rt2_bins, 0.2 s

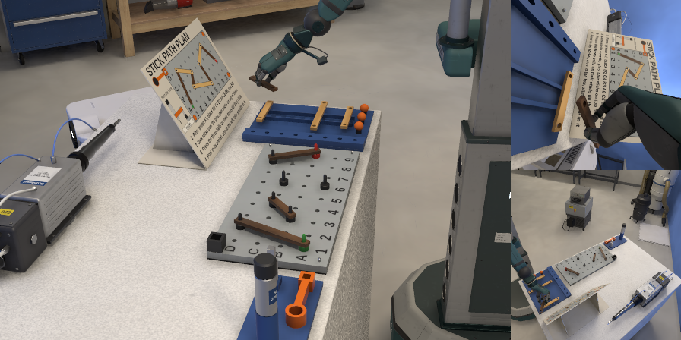R 18 696 997, 43 38 -82, -67 74 0, 5, tips 15 32 123, 16 61 125, 7 45 62. Base. Camera -1881 462 1774, 86 12 -49, 12 -99 -4

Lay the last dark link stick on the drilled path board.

0 127 128 129 128 128 128 255 128 128 128 128 128 128 128 128 128 128 128 140
